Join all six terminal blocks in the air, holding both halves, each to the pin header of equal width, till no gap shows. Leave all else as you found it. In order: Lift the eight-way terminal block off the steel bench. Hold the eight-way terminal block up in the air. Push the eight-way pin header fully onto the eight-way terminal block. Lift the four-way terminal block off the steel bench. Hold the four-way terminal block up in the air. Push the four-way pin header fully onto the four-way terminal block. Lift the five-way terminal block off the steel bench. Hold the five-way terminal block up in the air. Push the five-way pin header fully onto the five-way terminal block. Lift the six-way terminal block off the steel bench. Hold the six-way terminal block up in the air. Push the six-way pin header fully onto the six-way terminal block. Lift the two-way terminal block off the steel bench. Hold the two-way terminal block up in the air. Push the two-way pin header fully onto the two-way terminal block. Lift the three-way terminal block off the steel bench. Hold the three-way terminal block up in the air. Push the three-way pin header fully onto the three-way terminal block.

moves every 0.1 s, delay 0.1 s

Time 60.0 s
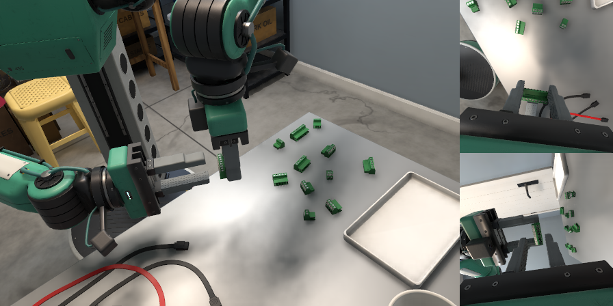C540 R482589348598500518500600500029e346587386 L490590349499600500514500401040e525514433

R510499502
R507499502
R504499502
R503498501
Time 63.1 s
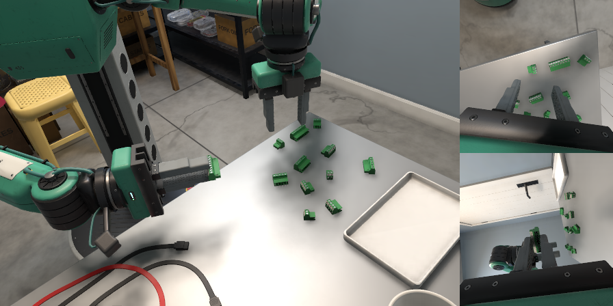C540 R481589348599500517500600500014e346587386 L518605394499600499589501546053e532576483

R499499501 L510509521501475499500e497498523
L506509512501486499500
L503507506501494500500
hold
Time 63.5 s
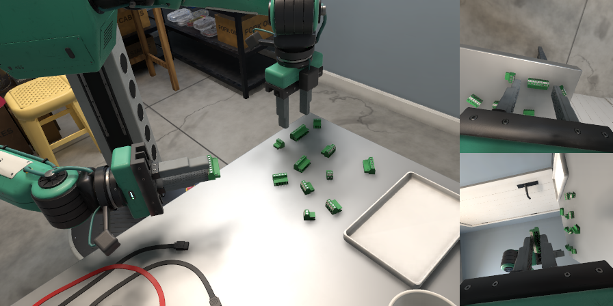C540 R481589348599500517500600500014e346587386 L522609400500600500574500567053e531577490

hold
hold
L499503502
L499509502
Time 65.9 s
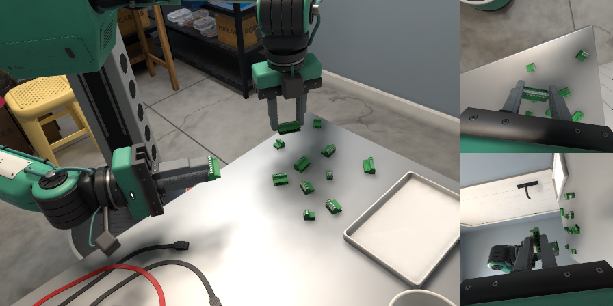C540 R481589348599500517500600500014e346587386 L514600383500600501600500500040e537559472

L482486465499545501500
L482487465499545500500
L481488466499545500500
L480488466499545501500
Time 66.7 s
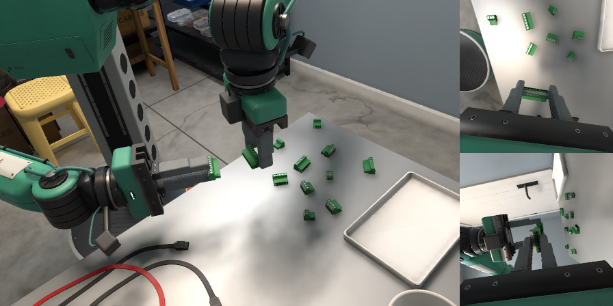C540 R481590348599500517500600500014e346587386 L498591353500600501526501404040e531527439

L482495490499514501500
L487497497
L493498500
L497499501500500500500
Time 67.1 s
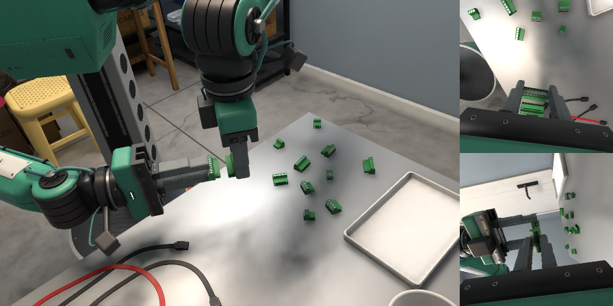C540 R481589348599500517500600500014e346587386 L493590349500600500514500401040e529524435

hold
hold
L497498501500500501500
L496498501500501502500
L495498501
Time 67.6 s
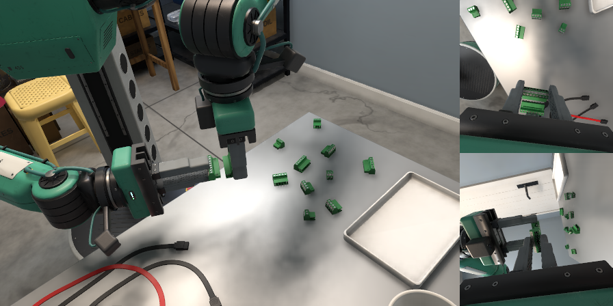C540 R481589348599500517500600500014e346587386 L492590349498600500513500401040e529524434

L495498501
L495498501
L495499501499500501500
L493500500499500502500
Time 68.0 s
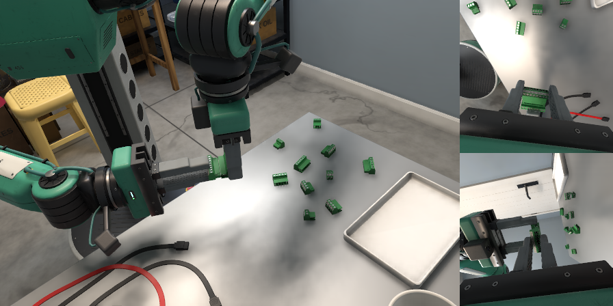C540 R481589348599500517500600501014e346587386 L490590349497600499513500401040e529523434

L491500500500500503500
L490501500500500504500
L489501500500500505500
L490500501e497495496
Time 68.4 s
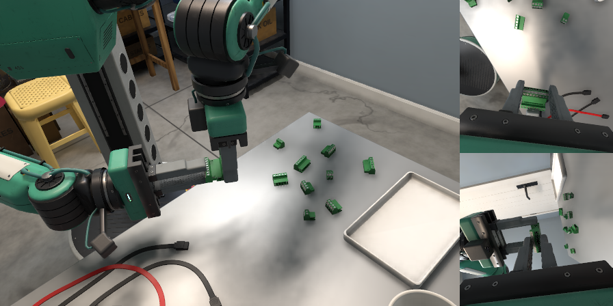C540 R480590347599501517499600500014e345587385 L488591348494600499514500401040e529523433

L492499502500501503500e497493497
L497498503500501502500e499496500
L502497503500501500500
R505497503 L504497503500500498500
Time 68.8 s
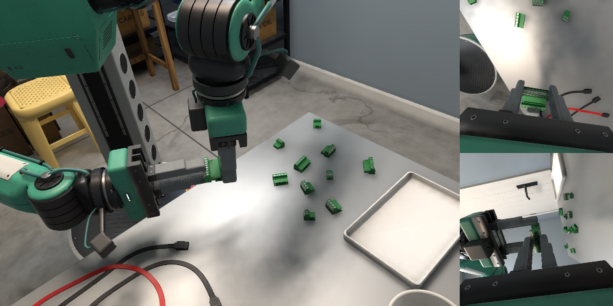C540 R480590347599501517499600500014e345587385 L489590349494600499514500401040e528521434

L505497503500500497500
L503497502
hold
hold
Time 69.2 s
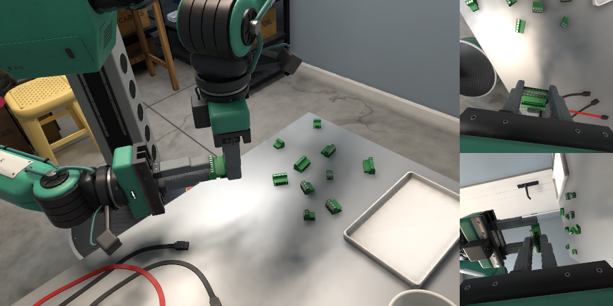C540 R482589348599500517500600500014e347587386 L490590349496600499514500401040e528521434

R497500501500500500510
R497500501500500500507
hold
hold
R499498501 L499499501500502500500
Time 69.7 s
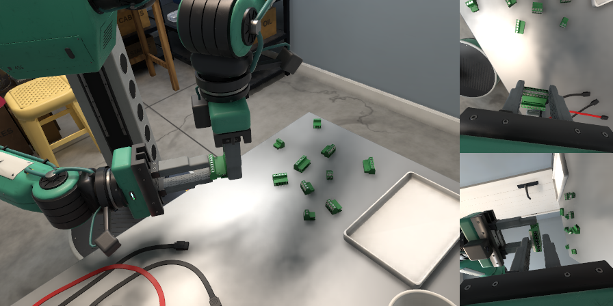C540 R481590348599500517500600500021e346588386 L490590349496600499514500401040e528521434

L498499498500510500500
L496498494500521500500
L494498489500534500500
L492498485499545501500
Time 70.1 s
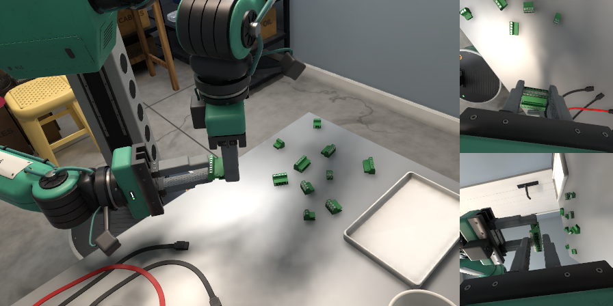C540 R481589348599500517500600500021e346587386 L489590347496600500490500401040e526519430

L488499485499549501500e486490479
L486499487499550500500
L484498490500550500500
L483499492500548501500e485490481
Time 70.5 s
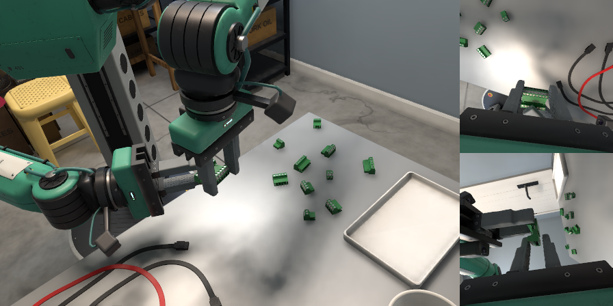C540 R481589348599500517500600500021e346588386 L484590339498600503418500442040e521516422

L485499495499539501500e487490486
L488498498499527500500
L494498501500514500500
L498498501
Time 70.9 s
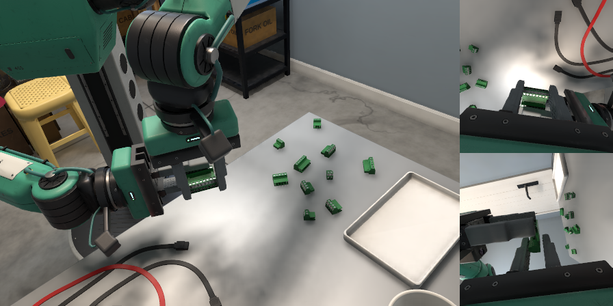C540 R481589348599500517500600500021e346588386 L479590337499600504402499482040e517513418

hold
L499499501500500500500
hold
R499499501500500500479
hold
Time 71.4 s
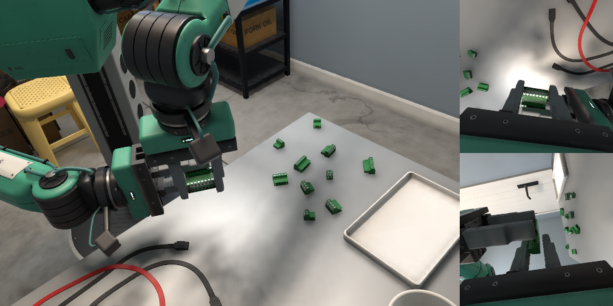C540 R481589348599500517500600500021e346588386 L479590337498600504402499483040e517513418

R499498502
hold
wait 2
L499500504501500500500
L499501507502500500500
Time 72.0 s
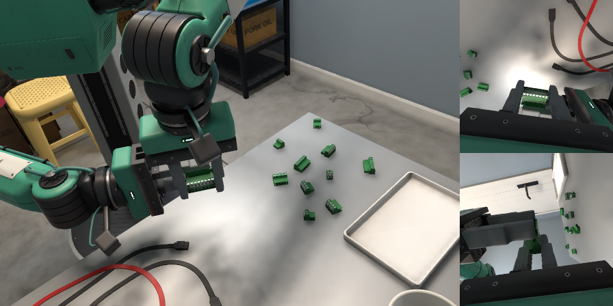C540 R481589348599500517500600501014e346588386 L479590337498600504402499483040e517513418

L498502509503500500500
R498498499499500500500 L498502510504499500500
R498498497 L498502509503494500500
L499502508502490499500
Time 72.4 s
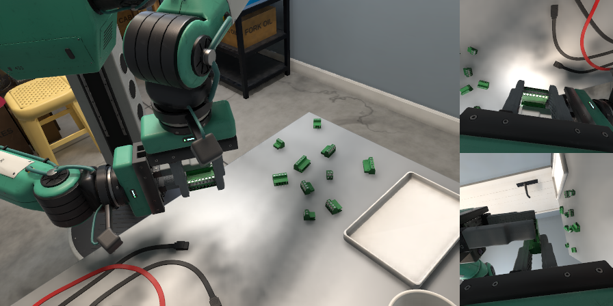C540 R481590349598500518500600500014e346588386 L479590339498600506402499480040e518513418

L499501507503492500500
L498501507503499500500
L496501507502511500500
L494501507502520501500
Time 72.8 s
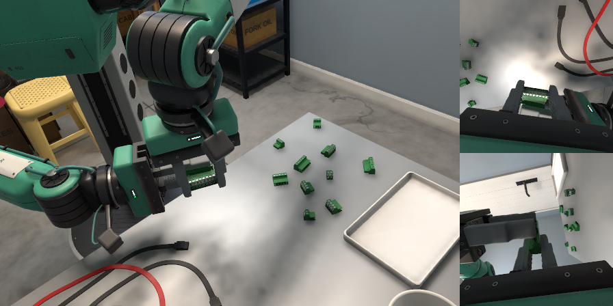C540 R481590349598500518500600501014e346588386 L479590339498600506403500475040e518513419

L495501507502515501500
L497501507502504500500
L499501507502491500500
L501501507503481500500
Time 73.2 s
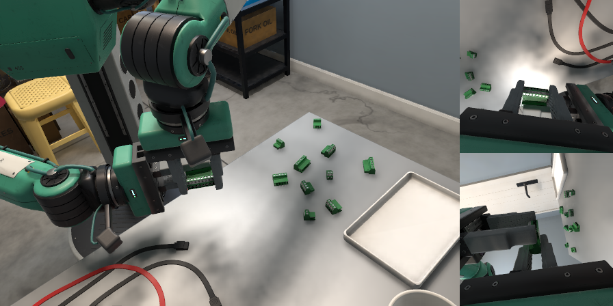C540 R481590349598500518500600500014e346588386 L479590340499600506401500489040e518513419

L500501507503484499500
L499501507502495499500
L496501506501509500500
L495501506502518501500
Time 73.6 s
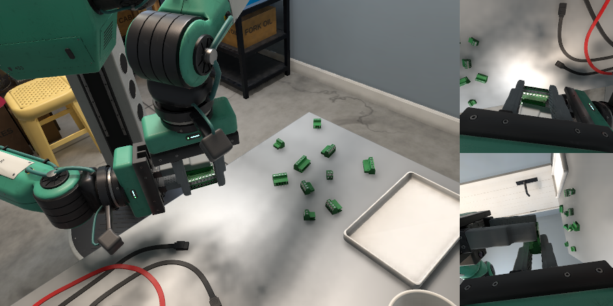C540 R481590349598500519500600500014e346588386 L479590340498600506403500475040e518513419

L496501506502514501500
hold
L499501506502494500500
L500501507502486499500
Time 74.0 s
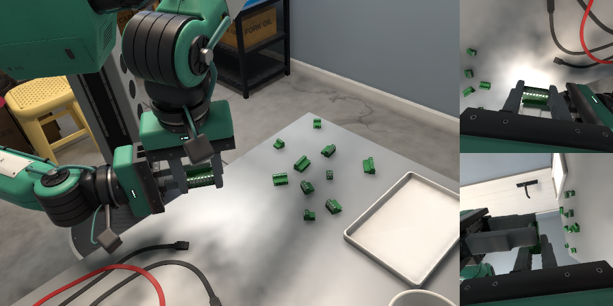C540 R481590349598500519500600500014e346588386 L479590340498600506401499485040e518513419

L500501506502489499500
hold
L498501505502501500500
L497501505502503500500
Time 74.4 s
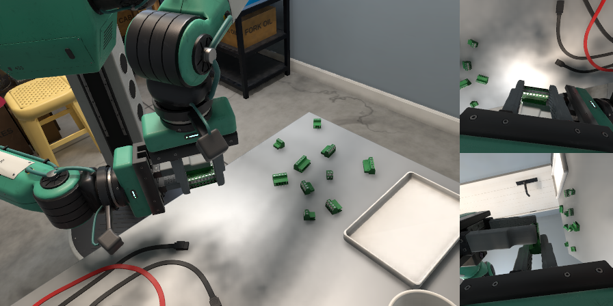C540 R481590349598500519500600500014e346588386 L479590341498600507403500477040e518513419

L497501505501503500500
hold
hold
L497501505502507500500
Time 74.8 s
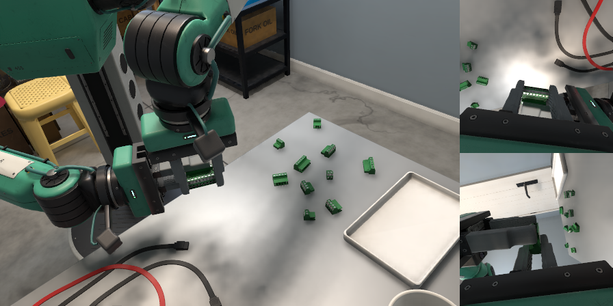C540 R481590349598500518500600500014e346588386 L479590340498600506402500479040e518513419

L497501505502511500500
L497501505501508500500
hold
L498500506502499500500
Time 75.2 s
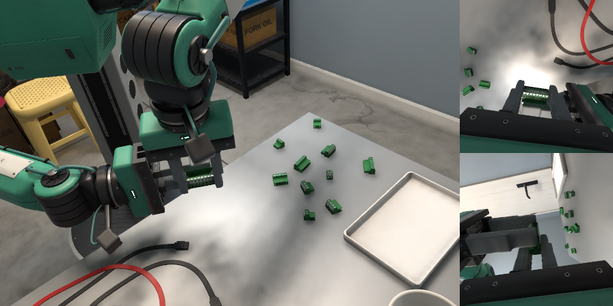C540 R481590349599500517500600500014e346588386 L478590340499600506401500488040e518513419

L499500505502497500500
L499500502501497500500
L499500499500499500500
L499499496498500499500
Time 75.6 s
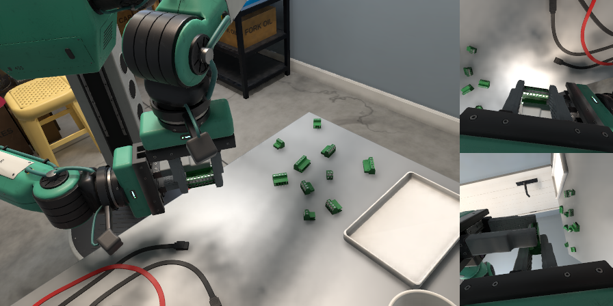C540 R481590349598500519500600500014e347587386 L479590340498600506401499485040e518513419

L499498495496500499500
L500498498
L500498502
hold
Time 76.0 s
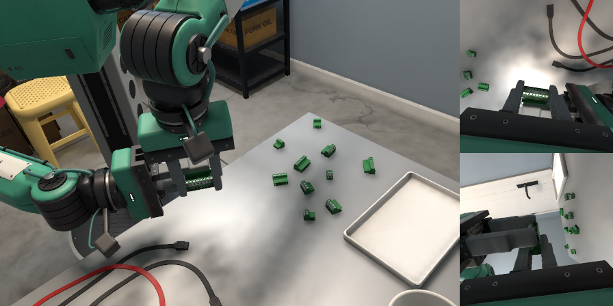C540 R481589348598500518500600500014e347587386 L478590339499600503401499486040e518513419

hold
hold
R499498501500500500515
hold
